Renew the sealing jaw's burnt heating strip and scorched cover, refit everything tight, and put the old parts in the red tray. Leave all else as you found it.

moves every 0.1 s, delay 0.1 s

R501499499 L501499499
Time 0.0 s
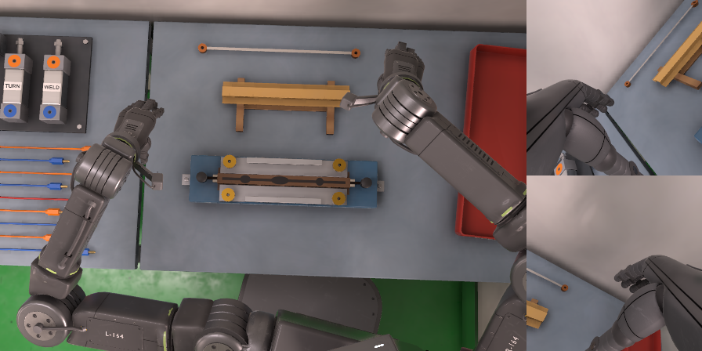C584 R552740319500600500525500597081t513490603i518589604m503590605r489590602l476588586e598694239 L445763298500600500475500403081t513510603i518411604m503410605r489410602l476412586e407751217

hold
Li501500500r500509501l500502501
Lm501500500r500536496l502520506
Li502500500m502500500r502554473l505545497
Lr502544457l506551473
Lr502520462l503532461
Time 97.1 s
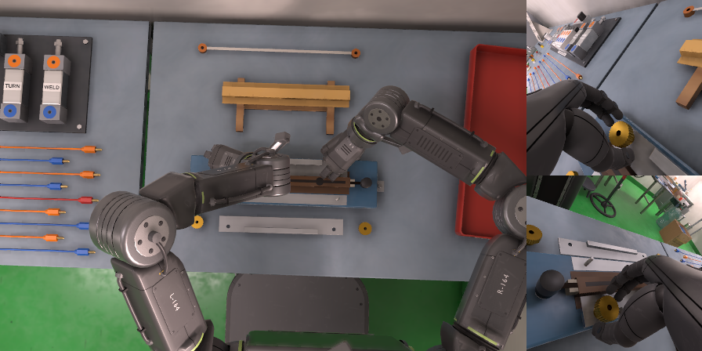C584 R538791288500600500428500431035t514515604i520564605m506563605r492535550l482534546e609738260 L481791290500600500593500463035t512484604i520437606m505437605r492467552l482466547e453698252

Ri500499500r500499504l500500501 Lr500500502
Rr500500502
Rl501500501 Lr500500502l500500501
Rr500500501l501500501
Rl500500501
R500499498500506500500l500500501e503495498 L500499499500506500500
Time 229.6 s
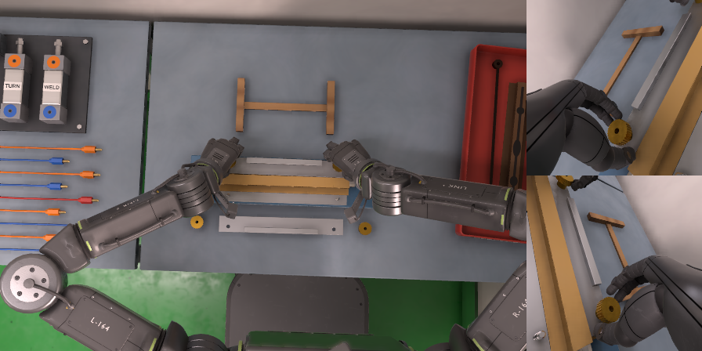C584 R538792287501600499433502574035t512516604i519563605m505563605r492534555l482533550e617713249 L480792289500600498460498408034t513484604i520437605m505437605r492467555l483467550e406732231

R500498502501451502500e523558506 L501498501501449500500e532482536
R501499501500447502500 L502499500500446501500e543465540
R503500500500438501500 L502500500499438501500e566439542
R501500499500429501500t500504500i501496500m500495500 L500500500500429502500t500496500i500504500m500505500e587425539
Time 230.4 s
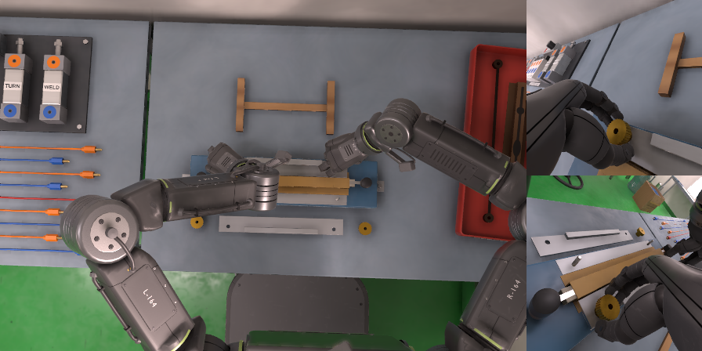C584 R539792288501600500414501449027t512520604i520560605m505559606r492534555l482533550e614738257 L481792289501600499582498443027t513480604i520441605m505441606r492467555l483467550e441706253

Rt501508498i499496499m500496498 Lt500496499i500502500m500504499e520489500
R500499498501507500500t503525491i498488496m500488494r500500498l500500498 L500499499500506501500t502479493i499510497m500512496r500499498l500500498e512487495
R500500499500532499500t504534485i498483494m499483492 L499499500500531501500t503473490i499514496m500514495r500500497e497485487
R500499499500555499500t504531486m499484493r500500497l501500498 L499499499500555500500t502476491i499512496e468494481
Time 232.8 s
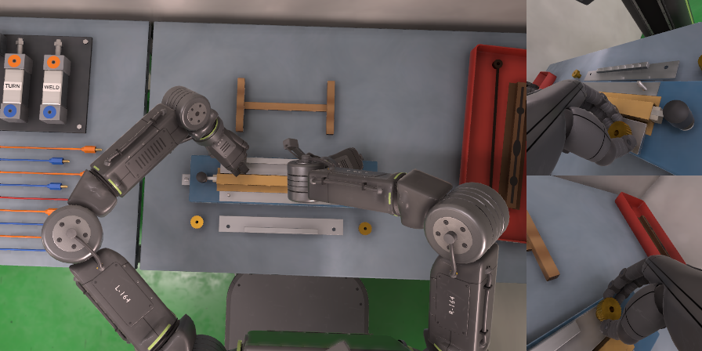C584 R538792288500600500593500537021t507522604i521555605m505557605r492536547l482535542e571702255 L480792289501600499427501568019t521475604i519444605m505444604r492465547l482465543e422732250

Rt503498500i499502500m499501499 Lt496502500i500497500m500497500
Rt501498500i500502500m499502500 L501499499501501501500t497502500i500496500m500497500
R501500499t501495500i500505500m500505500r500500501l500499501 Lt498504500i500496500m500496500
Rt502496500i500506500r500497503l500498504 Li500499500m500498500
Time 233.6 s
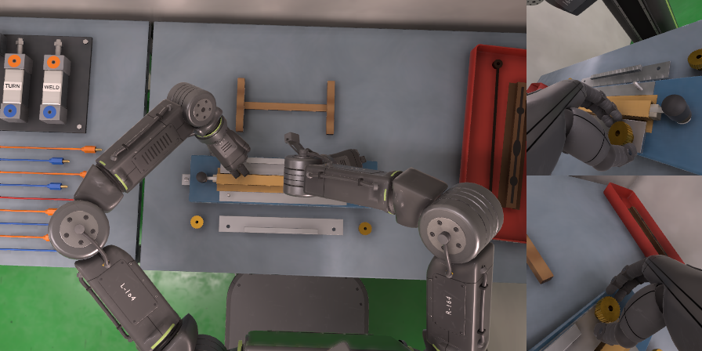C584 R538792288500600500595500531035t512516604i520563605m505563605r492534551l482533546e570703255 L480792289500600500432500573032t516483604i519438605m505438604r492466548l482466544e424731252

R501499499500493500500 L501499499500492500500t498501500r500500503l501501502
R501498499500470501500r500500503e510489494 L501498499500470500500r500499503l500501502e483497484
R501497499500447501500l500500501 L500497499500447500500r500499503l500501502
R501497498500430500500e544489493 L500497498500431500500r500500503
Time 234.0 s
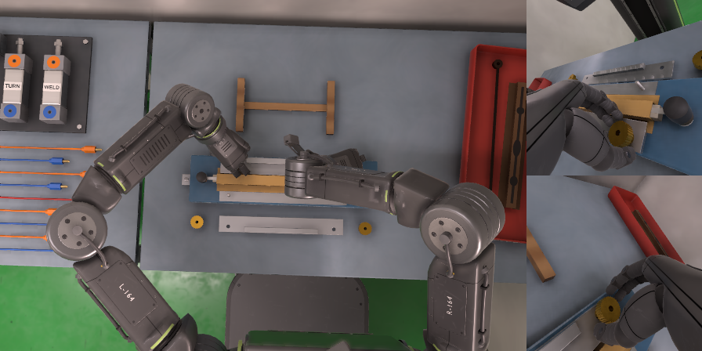C584 R538792288500600500592500540035t512516604i520563605m506563605r492534554l482533549e571702254 L480792290500600500425500566034t513484604i520437606m505437605r492467553l482467547e422730250

R500498497500425500500t500503500i500496500m500496500e565504498 L500498498500424500500t500496501i500505500m500504500l500500502e462500455
R500500497501425500500t500504500i500495500m500495500 L501499499500425499500i500506500m500505500r500500501e468501458
R501501498501430501500i500495500e575523498 L503500499500430498500t500495500i500506500m500505500l500499501
R501501498501449501500t500504500i500495500m500495500 L503499499501450497500t500494500i500501500m500500499e487496478
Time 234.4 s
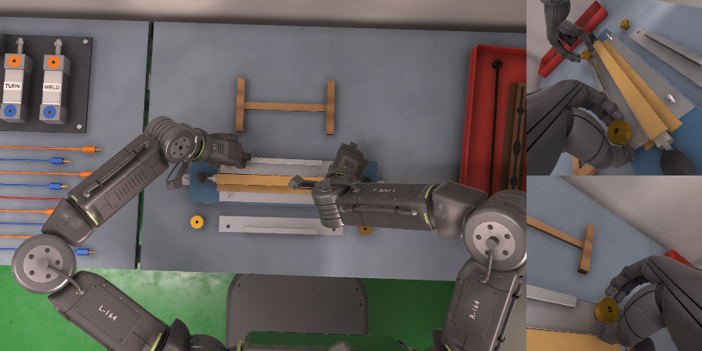C584 R538791288500600499535501594030t512518604i520560605m506560605r492534555l482533550e588700253 L480792289498600499400498492030t513482605i520440606m505439606r492467556l482468550e410729237

Ri500496500m500496500 L502498499501472497500t501489497i499507498m500505498r500500499
Rt500503500i499500500m500501500 Lt502474490i498515495m500513495r500500497l500500498e496505495
R500500499500499500500t501505499i499496499m500497499 L500499499501499500500t505461478i497522491m499520491l501500498e498509500
R500500499500520500500t503524492i498487496m499488495r500500498l500500498 L501499499501519501500t506459476i497523491m499520491e500518507
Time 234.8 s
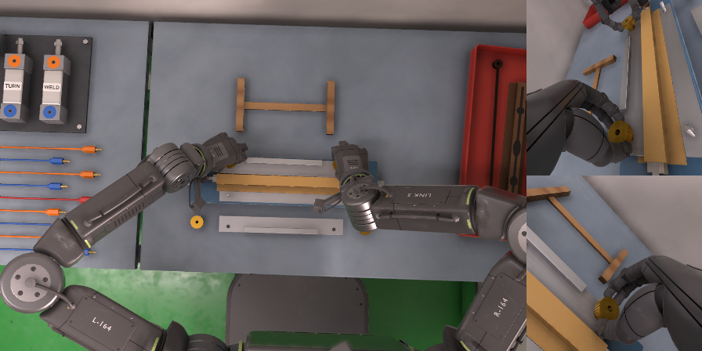C584 R538792288500600500492500600024t512520604i520557606m505557605r492534555l482533550e602705252 L480792289501600500413501451021t513477604i520443605m505443604r492466555l482467549e407729231

R501500500500542500500t506539480i497478491m499478490e463497511 L501499500500542501500t506461478i497524491r500500498l501499498
R501500500500562500500t507543474i497475489m499476487r500500497l501500498e448498513 L501499500500562500500t505463480i497523491r500500498
R501500500500572500500t509541476i497477490m498477488l501500498e434492507 L501499499500573499500t502467483i496520492m502516493r500500498l500500498e528510540
R502500498500577499500t512539479i499480492m497479490r500500498e426489500 L502498499500578498500t496476489i495516494m503512495r500500498l500500498
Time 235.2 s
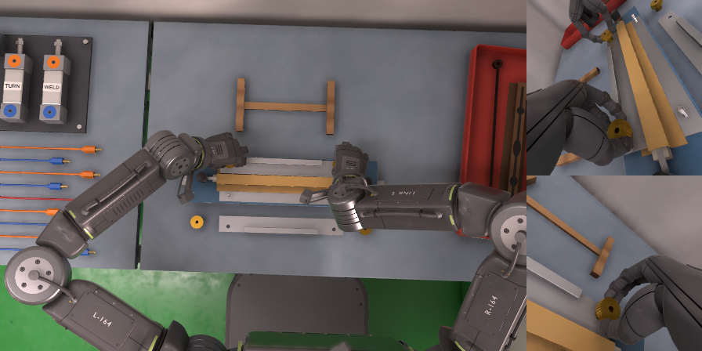C584 R538792288499600499527501596020t507523603i518555605m508556605r492534553l482533548e593704254 L480792289499600500401499483017t518474604i523444605m502444604r492466552l483466547e408734235

R502499498500578499500t513532486i501483494m499484493e434496500 L502498498500579498500t495486495i498512497m502509497e546491549
R500498497501562499500t509515496i500493498m503495498 L502498498499562499500t494493498i499505499m500504499l500499500e543483539
R498498500501538500500t502497501i496500500m505507502r500500501l500500501 L501497500500538499500t497500500i500498500m499500500r500500501l500500501
Rt503494502i496500500m503506502 Lt497501500i501495501m499499500
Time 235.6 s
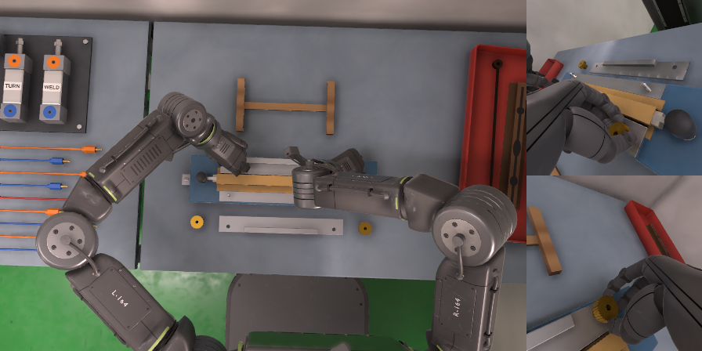C584 R539792287500600500590500544012t502528602i521555605m502551603r492534551l483533547e573702255 L480792289500600500422500562015t523473603i520447605m504444604r492466550l482466545e420733249

R499499501500505500500t503494501i498500499m501505501 Lt496502500i501495500m499498499
Rt502496500i499501499m501503500 Lt497502500i500496500m499498499
Rt501495500i499502500m500504500 Lt498503500i500495500m499497500
Rt504493501i500506500m500506500r500500501l500500501 Lt494510501i499495500m500493501r500500502l500500501
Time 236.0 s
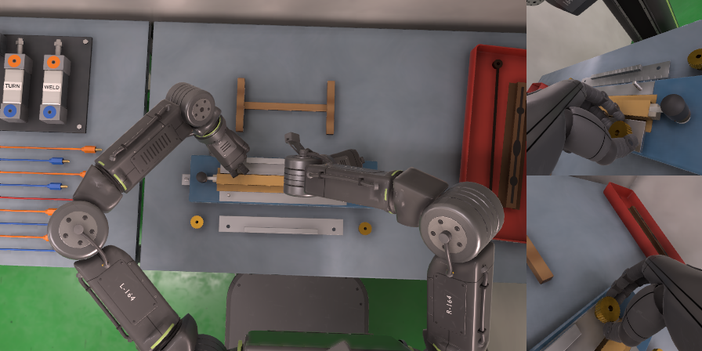C584 R538792288500600500595500531025t504521603i517558605m505558605r492534553l483533548e570703255 L480792290501600500432501573022t522476603i521441605m502441604r492466551l482466546e423731251

Rt506495501i502507500r500500502 Lt491511501i499497500m502495501l500501502
Rt506497501i503504500m500502500l500500501 L501500499t493507501m503498501
Rt504500500i502500500l500500501 Lt496502500m502501500r500500502l500501502
Rt503500500r499500501l500500501 Lt499499500m501501500
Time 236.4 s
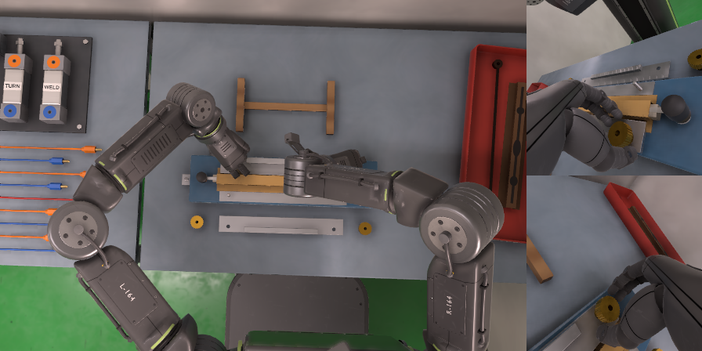C584 R538792288500600500595500531036t509515604i519565605m505564605r492534554l482533549e570703255 L480792289501600500432500573037t514486604i520436605m504436605r492466553l482467548e423731251

Rl500500501 Lr500500502
Ll500500501
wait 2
R501491499e497493495 L501490499e504489501
R501483499500499500500t500502500i501498500m500498500e498487491 L502482499500499500500t500497500i500503500m500503500e505481499
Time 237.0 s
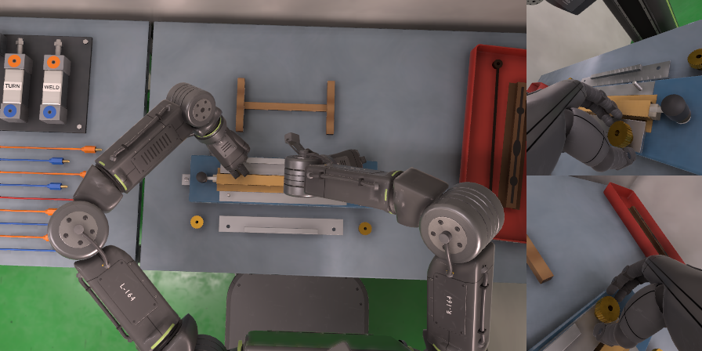C584 R538792288500600500595500531035t512515604i519563605m505563605r491533555l482533550e570703255 L480792289501600500432500573035t513485604i520436605m505437605r492466555l482468550e423731251

R501478498500494500500t500504500i501496500m500496500 L505477497499491500500t500495500i500505500m500505500e501479495
R502479496501486499500i500496500m500496500 L511479495499480499500i500505500e494485490
R504486493501474498500t500503500i500496500m500496500e508480485 L519487493498463498500t499500500i500501500m501500500e481499482
R506493491502463497500t500503500i500497500e512480484 L526494491498448497500t501488497i499506499m500506498r500500499l501499499e472510476
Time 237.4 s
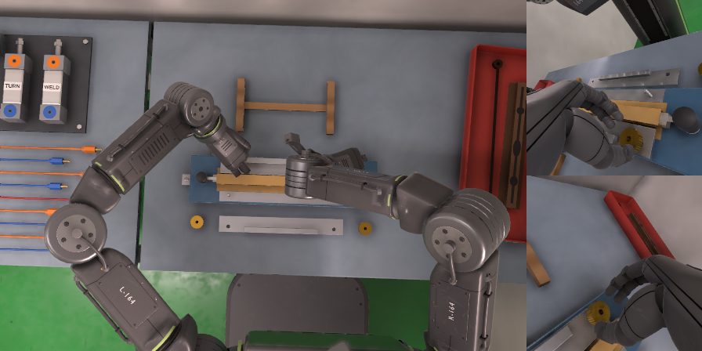C584 R538786288500600500593500537029t512518604i520560605m505560605r491533555l482533550e571698252 L482786289501600500426501567027t513481604i520441605m505441605r492466555l482468550e423725250

R506498490503456496500t501510498i499495499m500495499 L530498489498438496500t500499500i500502500m500502500r499500500l501500500
R507500489503454497500t500500501i500499500m500499500e527489491 L532499488499434496500t501491498i500505499m500505499e473502471
R506501489503458497500t501506499i500497499m500497499e534497497 L531498489500441495500t502480493i499511497m500510497r500500498l500500499
R506501490502464498500t502520493i499489497m500490496r500501498l500501498e535502500 L528498490501449495500t499503501i500499501m500499501r500500501l500500501
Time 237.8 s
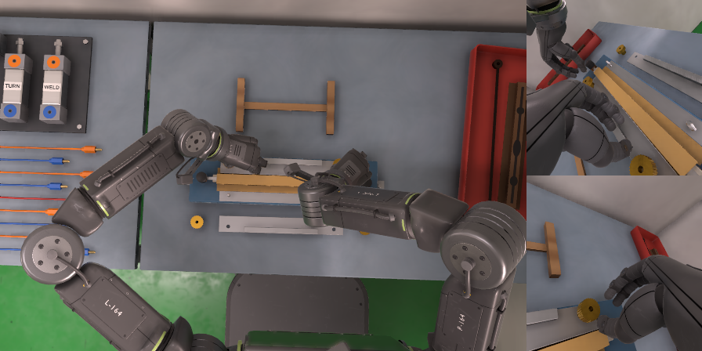C584 R540785285503600504568495573019t513524603i519556605m505556604r491533555l482533550e576692247 L490785286503600499401503510019t513476604i520444605m505444605r491466555l482467550e415726241

R505501492502469499500t500498501i500501501m500501501r500500501l500500501e536508502 L525498492502456495500r500500501l500500501
R504500494503472500500t499492502r500500501l500500501e536509502 L521499491502461496500i501493502m500493502e513465496
R505500494503474500500 L520499490501464496500e510481502
R505500494503475500500 L520499490501465496500e504506509
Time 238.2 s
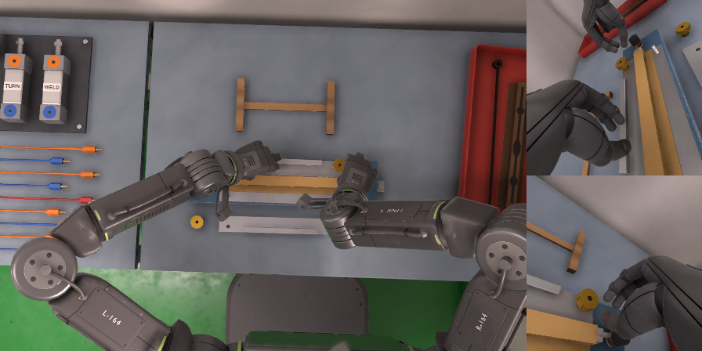C584 R541785283503600507535492593015t513527604i520554605m505554605r491534555l482533550e588693247 L498785284506600504410507457020t512477604i520444606m505444605r492467556l482467550e415716237

R504500493502475500500e530506496 L520499492502464496500e505520517
R504500493502473500500e543517498 L521499494503460497500
R505501492503469500500e558531499 L524498494504454497500
R506501493503471500500e558535497 L524497494505457497500
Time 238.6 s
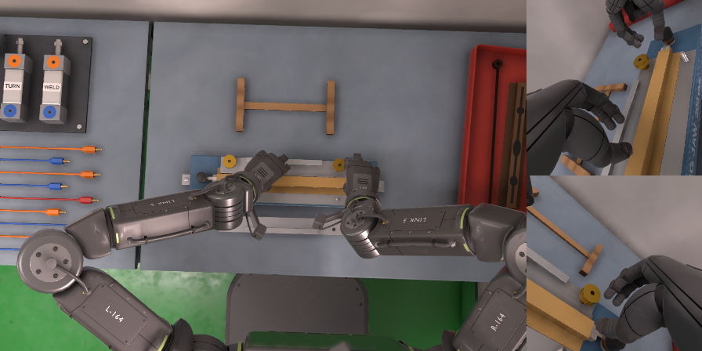C584 R542785281501599511506489599022t512522604i520557606m505557605r491534556l482533550e599695246 L504786281506600507434509426023t512478605i520443606m505443605r492466556l482467550e418719242

R506501494503478501500e545530496 L519497495504467497500e540495530
R503500496502487501500e527519497 L511498496503480498500e528493518
Re514511499
hold
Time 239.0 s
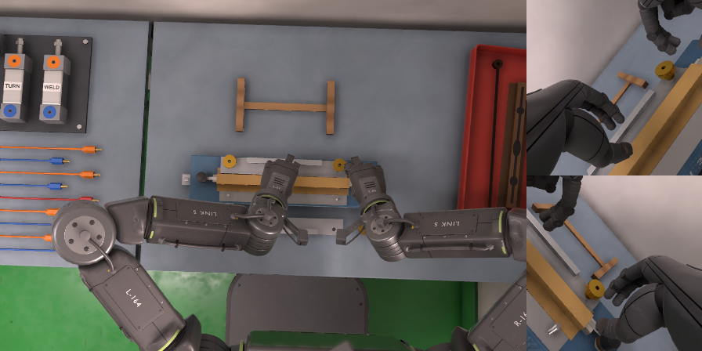C584 R544785279497599513479486597022t512522604i520557606m505557605r491534556l482533550e614705245 L511785280505599513469514406023t512479605i520443606m505443605r492466556l482467550e429718252

R499499499500499500500
hold
hold
hold
